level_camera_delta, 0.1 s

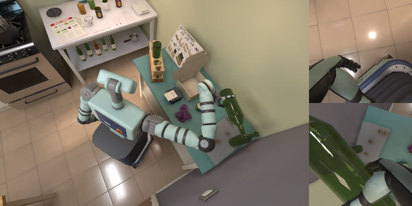R 476 758 385, 100 1 4, 0 97 -26, 68, tips 15 -5 105, 17 77 105, 3 76 105. L -409 1568 501, 74 62 -27, 53 -78 -33, 81, tips 13 10 103, 18 -89 104, 3 -90 105. Base. Camera 2036, 4 90 43, 100 -4 0

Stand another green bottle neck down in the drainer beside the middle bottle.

R484473522520496501485t498533501i500470496m500485498 L500500500500500500500t500500500i500500500m500500500 B500500500
